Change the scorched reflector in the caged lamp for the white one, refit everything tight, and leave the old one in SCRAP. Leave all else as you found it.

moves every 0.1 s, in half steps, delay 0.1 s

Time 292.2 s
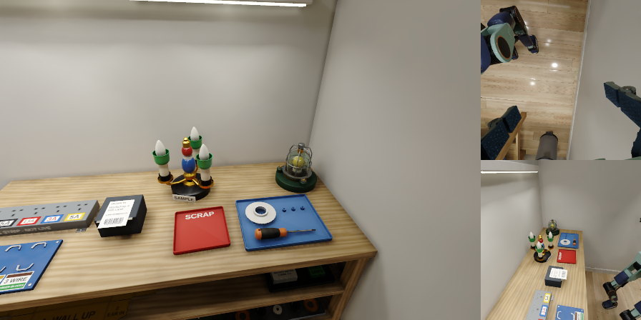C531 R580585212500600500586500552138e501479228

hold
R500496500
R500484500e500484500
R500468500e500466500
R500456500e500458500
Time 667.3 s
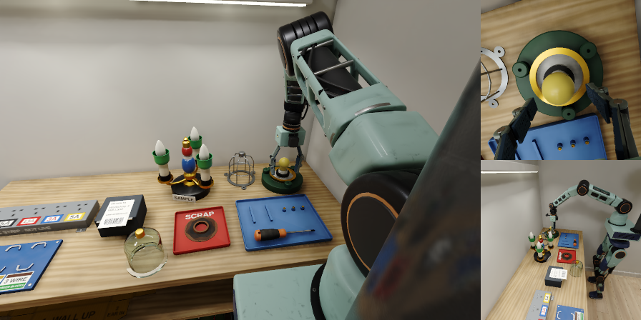C531 R546624442500600501598500517083e530504371

R495488388
R494490386498500501500
R487490389e487438453
R477488392
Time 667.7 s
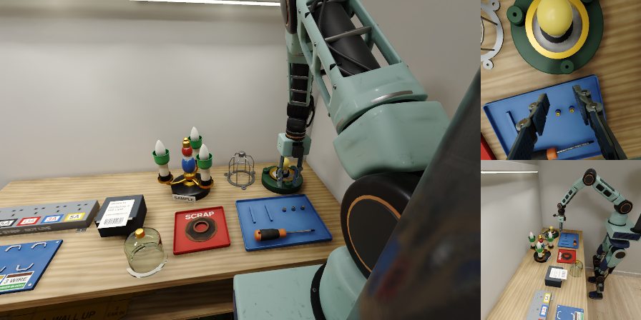C531 R545622418500600501598500517046e528487361

R458486403
R434486413
R417486432
R403486447
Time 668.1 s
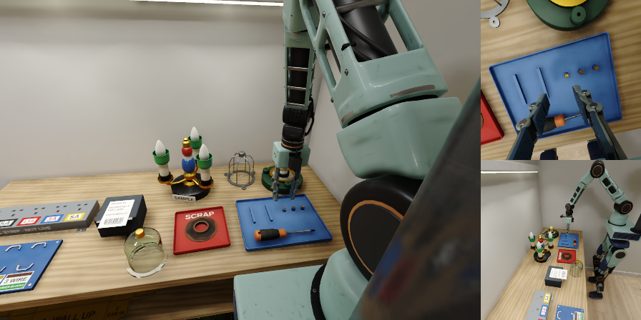C531 R534618395500600501598500517046e520473347

R398486454
R399486456
R397486457
R397486457
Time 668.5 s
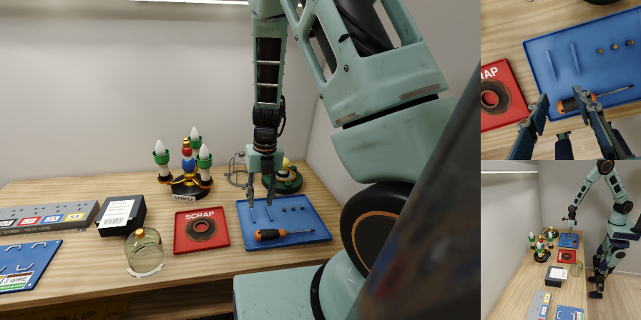C531 R515615386500600501598500517046e511470339

R397484457e446494448
R395484458
R395484458
R397486457
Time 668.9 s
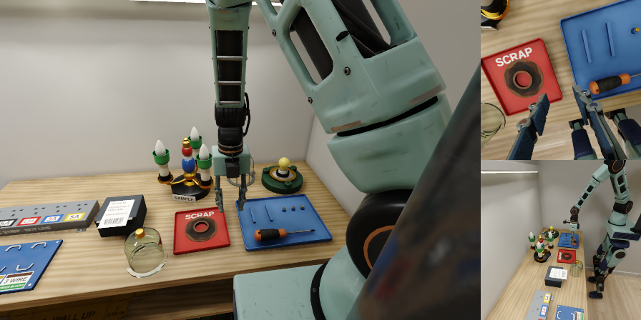C531 R489612375500600500598499517046e497469324

R400486458
R400486458
R398484459
R400484458
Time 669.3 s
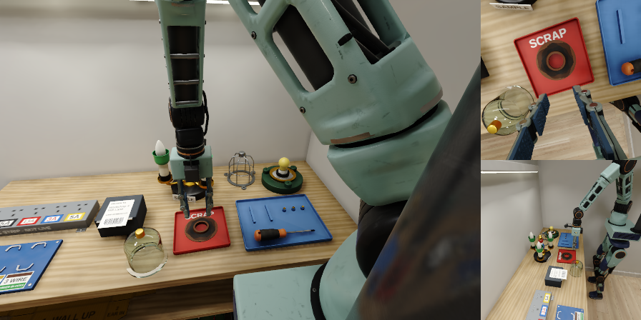C531 R469609366501600500598499517046e491469316

R399486456498498501500e463514457
R400486458e464518459
R411490464
R432500472
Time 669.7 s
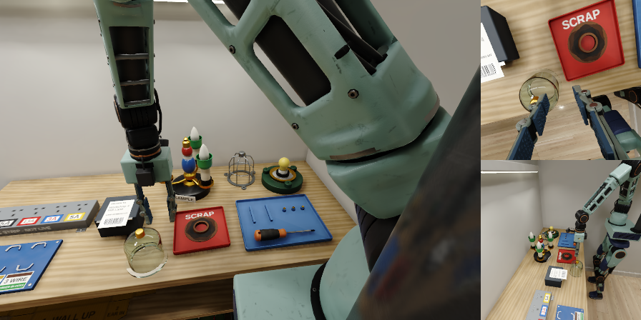C531 R447605357501600500598499518046e483473307

R457510482
R481518493
R495516498
R498510501
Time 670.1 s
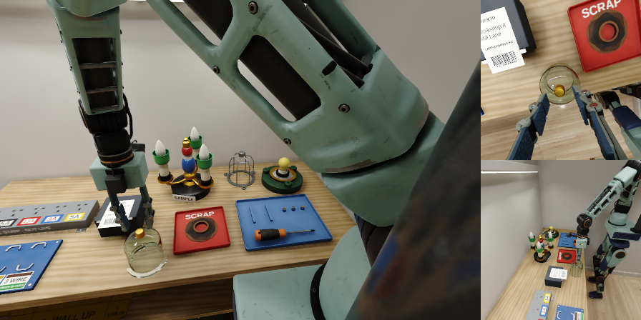C531 R437608353501600500598499518046e478477304

hold
hold
hold
R500512500
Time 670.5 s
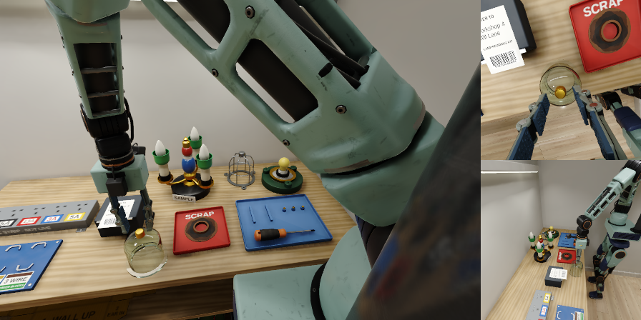C531 R437609353500600500598500518046e478477305

R500524500
R500528500
R501524502
R501514502
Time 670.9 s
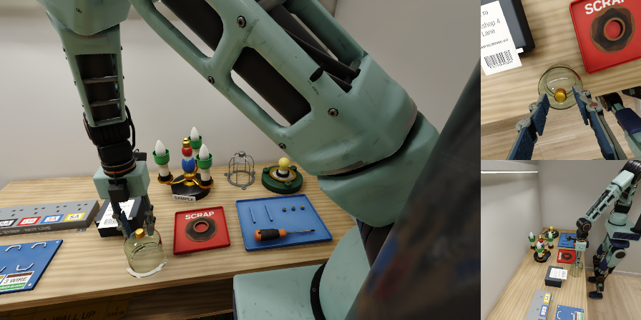C531 R437614353500600500598500518046e476480306

R500506500
hold
R500500500500500500460
R500500500500500500460
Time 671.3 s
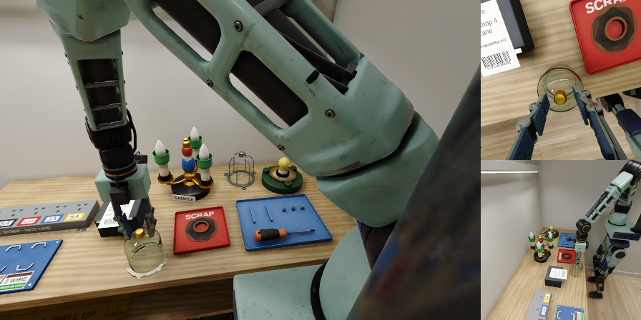C531 R437615353500600500598500518045e475480307

R500500500500500500460
R500500500500500500464
hold
R500500500
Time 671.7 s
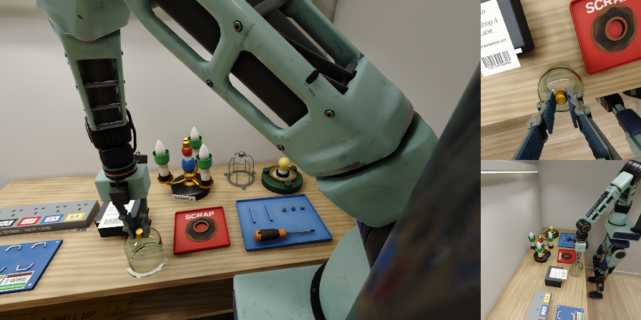C531 R437615353500600500598500518021e475480307

hold
hold
R500488500
R503472503
R518456516
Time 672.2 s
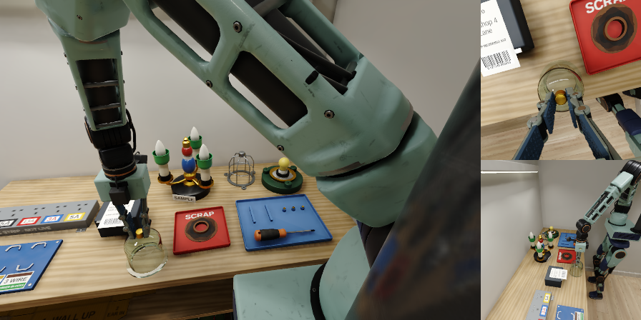C531 R437613353500600500598500518021e476479306

R536446530
R553442548500498500500
R563442557500496500500
R570442563
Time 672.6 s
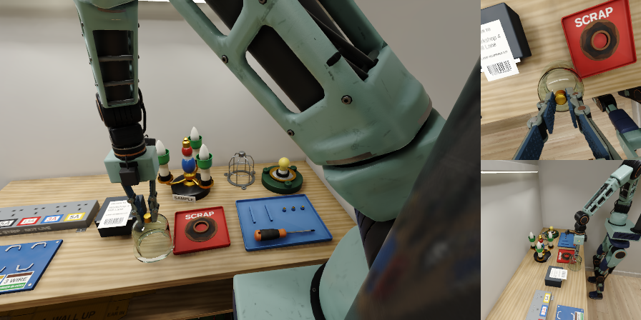C531 R445602361500600500598500519021e485471309

R573442564500498500500e542472516
R570444563
R570444563502496499500
R573442564
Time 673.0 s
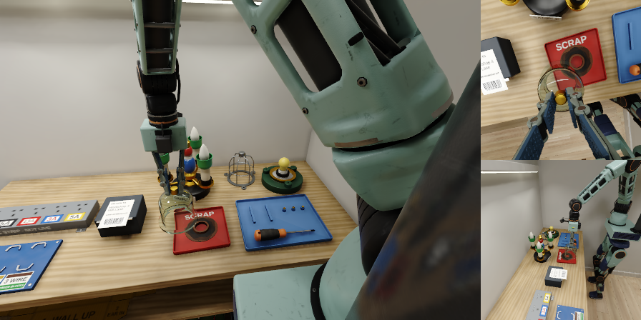C531 R459591373500600499598500521021e492467312

R572442562500498500500
R569444561500498500500
R571444564
R574446565502496499500
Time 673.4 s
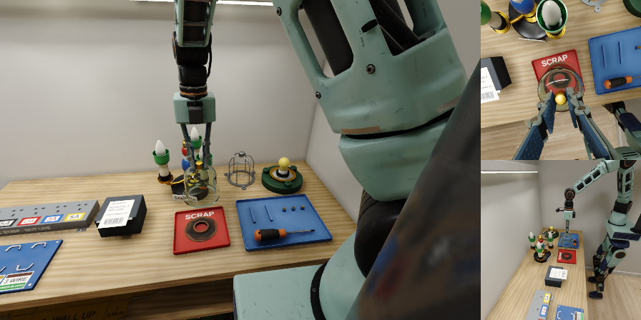C531 R476578388500600500597500523021e503462318

R574450565
R576464566502498499500
R578480570500498500500
R581498571500496500500e509520549
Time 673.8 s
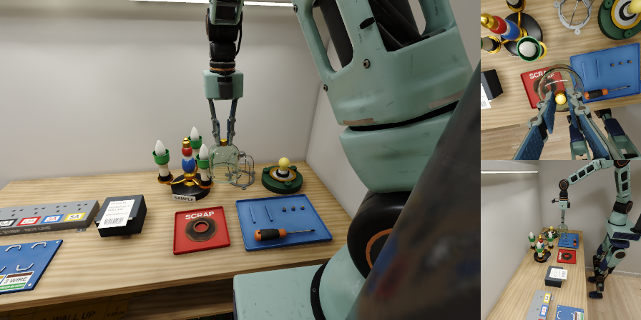C531 R491569401500600500597500525021e508462323

R581510571
R581518571502498499500
R580520569502496499500
R581522571
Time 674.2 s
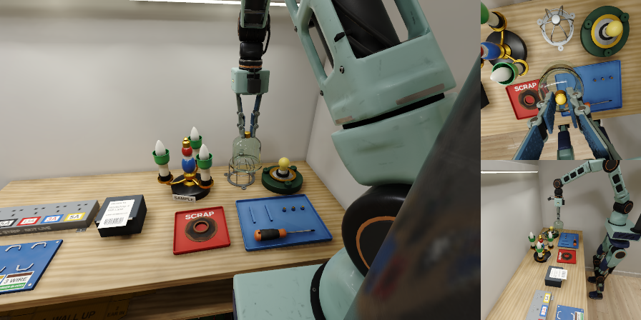C531 R508571417500600499596501527021e511468336

R581522571502498499500
R580522569502496499500
R580520569
R578520570502498499500
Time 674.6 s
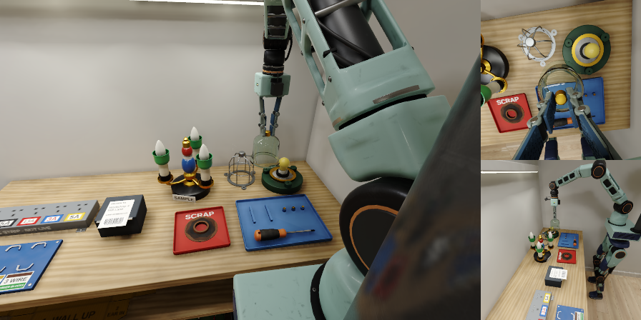C531 R526576433500600499595500530021e518477350

R577522568502496499500
R566524558
R552528547
R530540528
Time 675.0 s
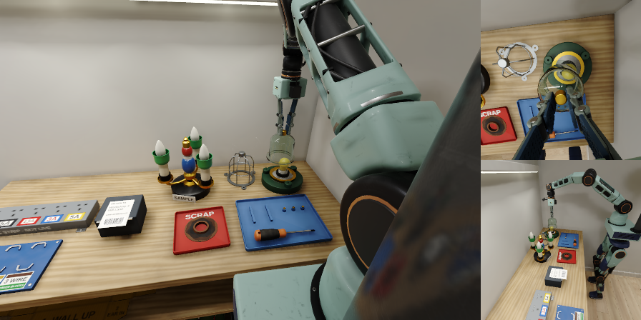C531 R544583448500600499595501532021e530493366

R512554512e499532516
R501558502
R499554498
R499540498
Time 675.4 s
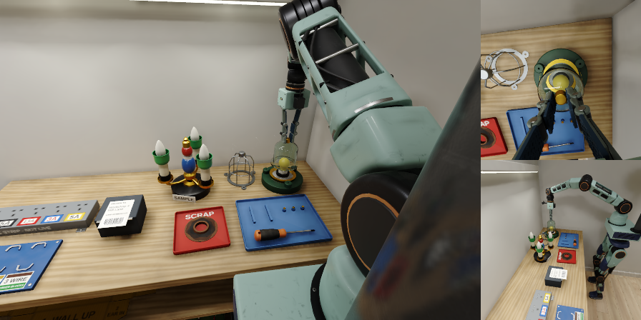C531 R546593451500600500595500532021e530499368

R499524498
R500510500
hold
hold
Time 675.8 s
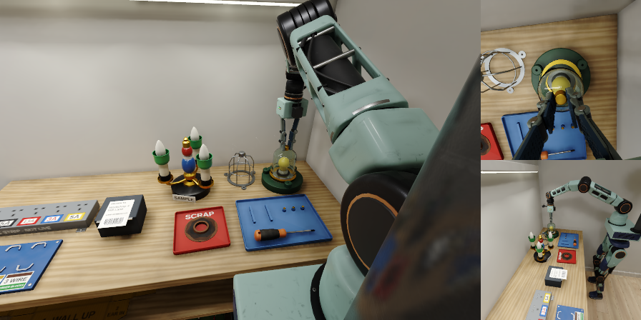C531 R546600451500600500595500532021e529501369

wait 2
R500498500
R500500500
R502502499
R502504499
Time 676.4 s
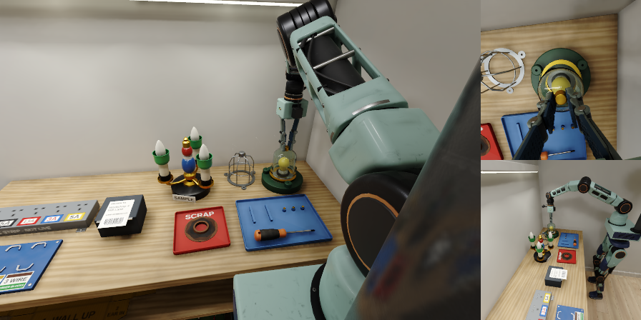C531 R546601451500600500595500532021e530502370

R500504500
R500504500
R500504500
R499506498
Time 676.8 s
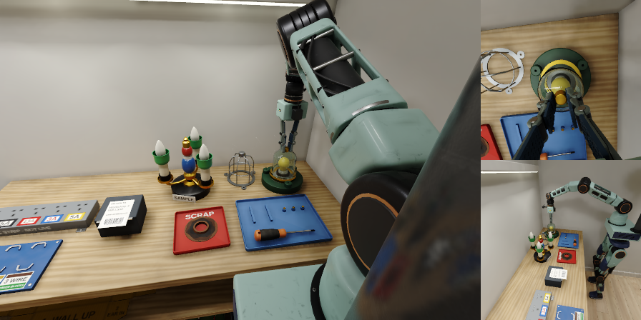C531 R547602451500600500595500532021e530503370

R499506498
R500504500
R500502500
R500502500
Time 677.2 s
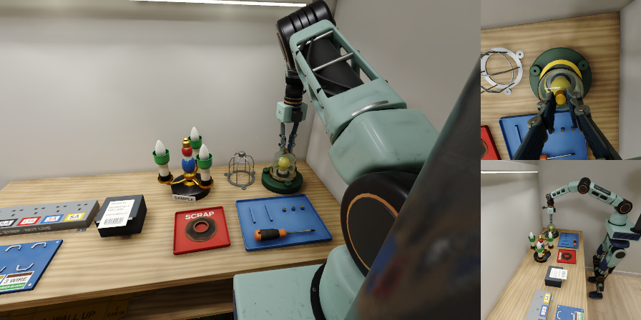C531 R546604451500600500595500532021e530503370

R500502500
hold
R500498500
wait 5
R500498500500500500525
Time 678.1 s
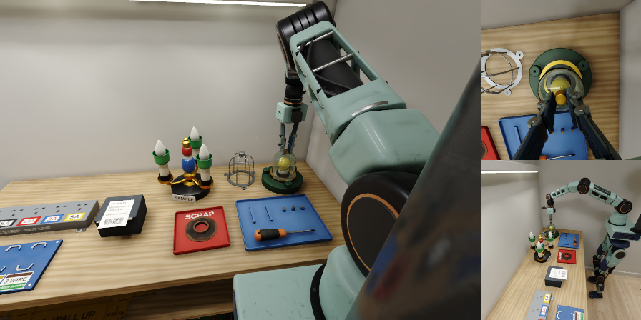C531 R546604451500600500595500532021e530503370

R499500498
hold
R500502500500498500500
hold
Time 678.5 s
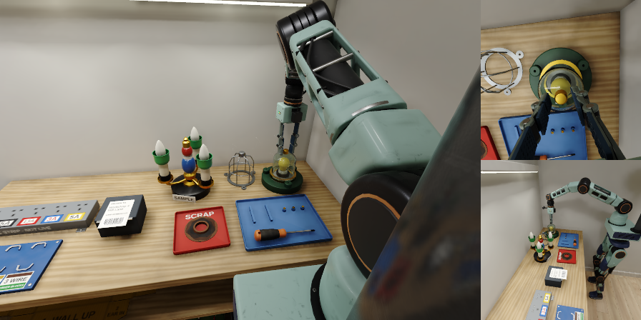C531 R546604451500600500595500532045e530503370

hold
hold
R499490498
R499478498
R496464500
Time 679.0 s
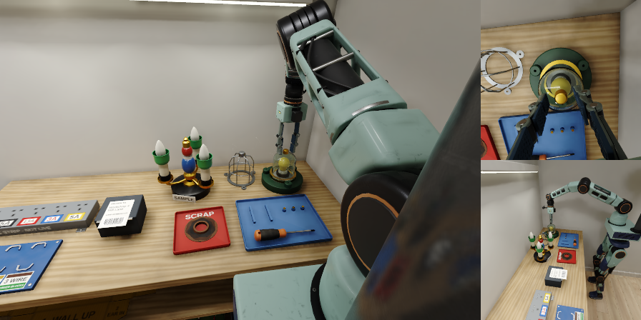C531 R546603451500600500594500533046e530503370

R487458501500502500500
R464468503500504500500
R437488507500506500500
R412504509500508500500
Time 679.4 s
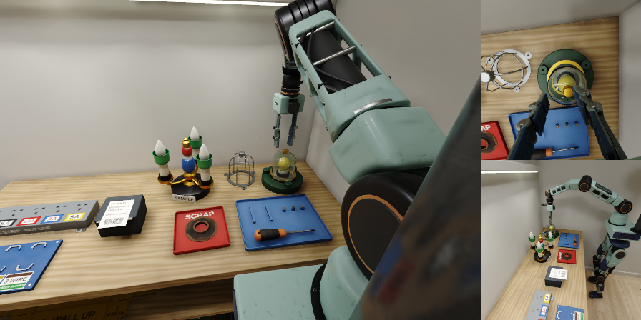C531 R539596452500600500595500530046e526500368

R395512510500510500500
R390512510500512500500
R389512511500512500500
R399512511500510500500
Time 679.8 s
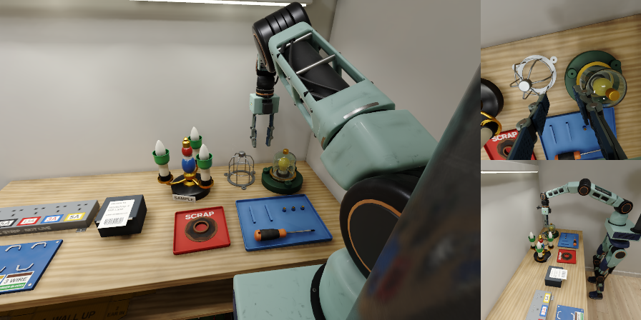C531 R518598453500600500597499523046e519504368

R417516507501508502500
R447520504
R475524503501502502500
R492520501
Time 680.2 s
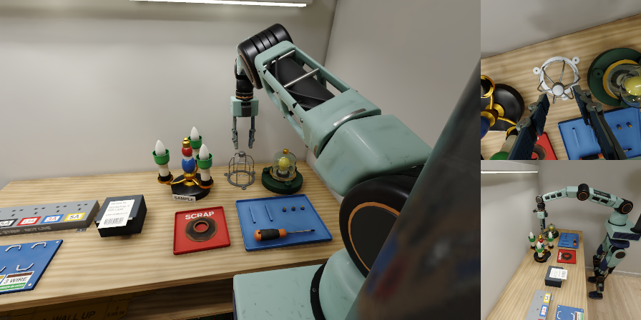C531 R503602455500600500598500518046e512513369

R498512501
hold
hold
R500502500
R500512500
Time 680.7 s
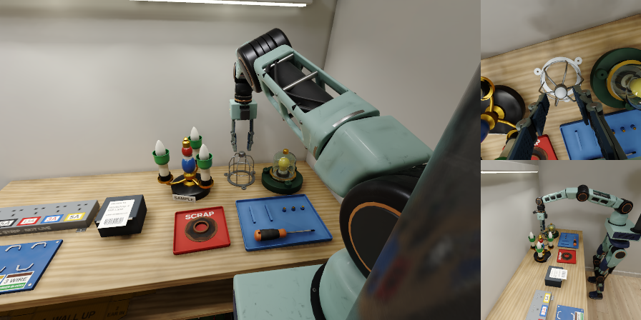C531 R502604455500600500598500518046e512514369

R500522500
R501528502
R501528502
R500518500
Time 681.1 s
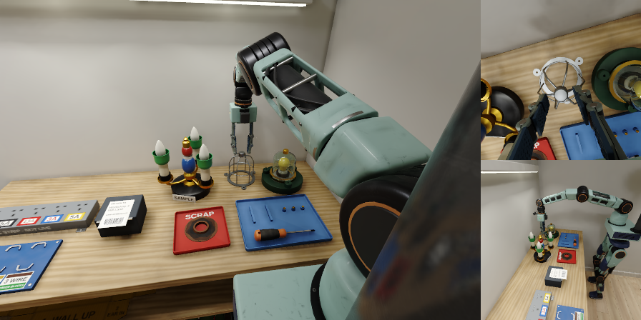C531 R502608455500600500598500518046e512516370

hold
hold
R500498500500500500460
R500500500500500500460
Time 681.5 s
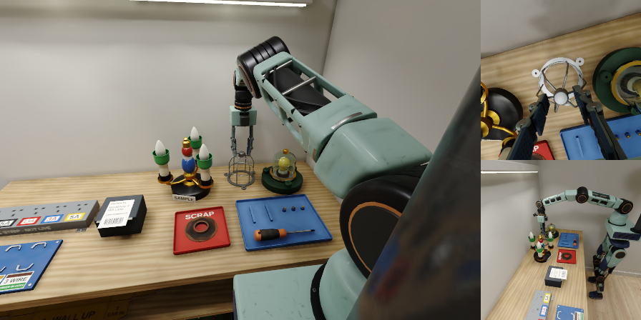C531 R502610455500600500598500518046e512517370

R500500500500500500460
R500500500500500500462
R500500500
hold
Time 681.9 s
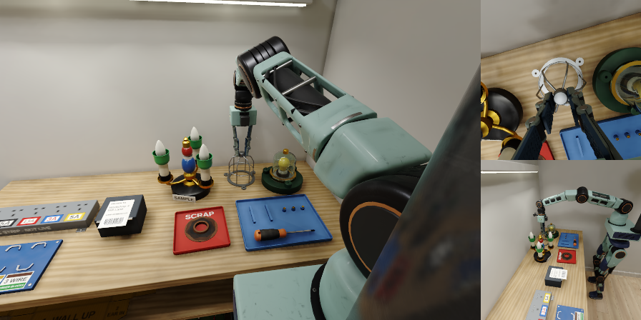C531 R502610455500600500598500518025e512517370

hold
hold
R500488500
R502470499
R506442499500500500500e499474494
